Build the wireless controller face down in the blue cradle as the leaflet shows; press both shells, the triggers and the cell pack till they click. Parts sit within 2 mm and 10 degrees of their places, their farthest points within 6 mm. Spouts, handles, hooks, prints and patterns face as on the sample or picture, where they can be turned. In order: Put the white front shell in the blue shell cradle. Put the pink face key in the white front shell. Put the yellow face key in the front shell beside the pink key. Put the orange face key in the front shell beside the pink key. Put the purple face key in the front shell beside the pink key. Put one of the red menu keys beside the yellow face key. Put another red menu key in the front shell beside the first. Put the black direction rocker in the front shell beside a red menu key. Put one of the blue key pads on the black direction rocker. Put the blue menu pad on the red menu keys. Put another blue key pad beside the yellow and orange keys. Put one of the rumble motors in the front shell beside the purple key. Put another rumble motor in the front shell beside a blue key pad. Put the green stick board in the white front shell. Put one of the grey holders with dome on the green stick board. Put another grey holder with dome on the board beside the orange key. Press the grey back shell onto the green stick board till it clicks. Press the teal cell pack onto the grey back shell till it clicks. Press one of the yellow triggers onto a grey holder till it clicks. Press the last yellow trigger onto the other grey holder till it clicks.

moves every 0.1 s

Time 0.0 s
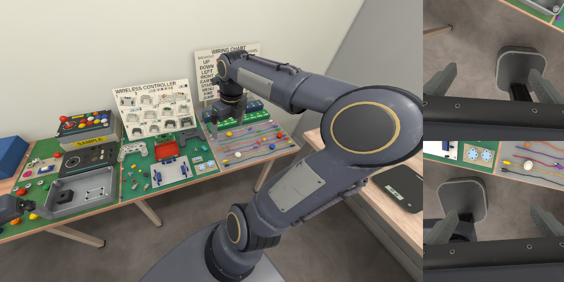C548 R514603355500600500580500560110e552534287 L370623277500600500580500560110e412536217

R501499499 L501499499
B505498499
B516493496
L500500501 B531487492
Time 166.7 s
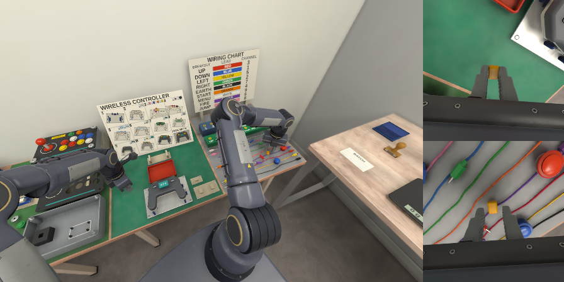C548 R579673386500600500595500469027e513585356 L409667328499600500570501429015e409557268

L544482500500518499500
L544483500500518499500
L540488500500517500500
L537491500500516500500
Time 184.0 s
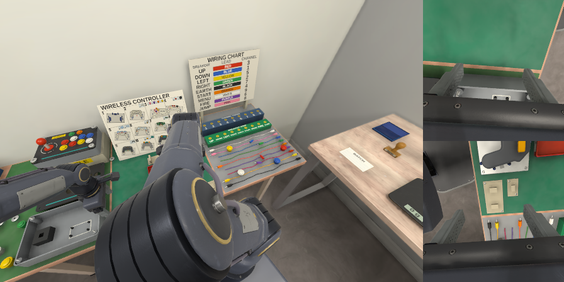C548 R483631329500600500462500593090e491540258 L396663309500600500538500407090e400552251

hold
hold
hold
hold
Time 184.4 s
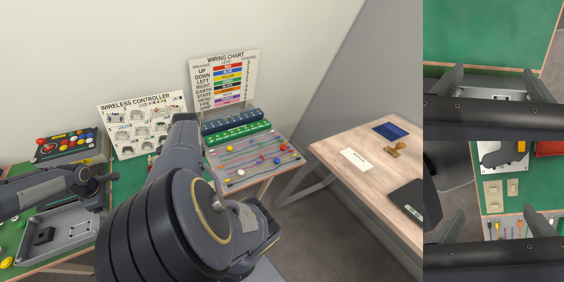C548 R483631329500600500462500593090e491540258 L396663309500600500538500407090e400551251

hold
hold
hold
hold
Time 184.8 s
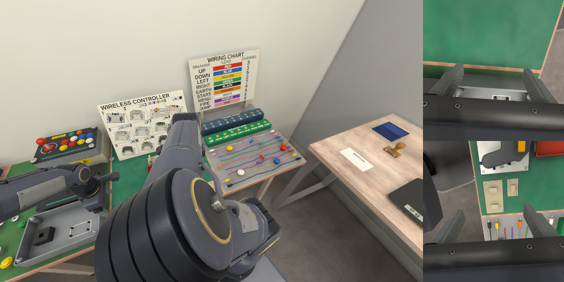C548 R483631329500600500462500593090e491540258 L396663309500600500538500407090e400551251

done
